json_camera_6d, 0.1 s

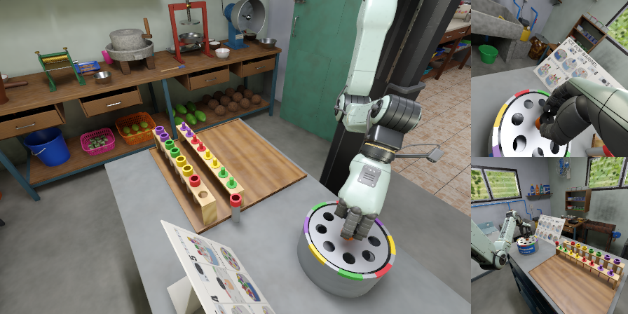R 280 159 558, 2 76 65, -58 54 -61, 26, tips 20 32 148, 31 77 150, 9 79 149, -13 51 67. Camera 648, 0 -76 -65
{"arm": {"position": [0.280, 0.159, 0.558], "rotation": [0.814, 0.367, -0.449, -0.580, 0.537, -0.612], "gripper": 0.026, "thumb": [0.020, 0.032, 0.148], "index": [0.031, 0.077, 0.150], "middle": [0.009, 0.079, 0.149], "ring": [-0.013, 0.051, 0.067]}}

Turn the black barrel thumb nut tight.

{"arm": {"position": [0.280, 0.160, 0.558], "rotation": [0.581, 0.530, -0.617, -0.814, 0.386, -0.434], "gripper": 0.012, "thumb": [0.022, 0.056, 0.141], "index": [0.029, 0.065, 0.146], "middle": [0.008, 0.066, 0.144], "ring": [-0.013, 0.051, 0.067]}}
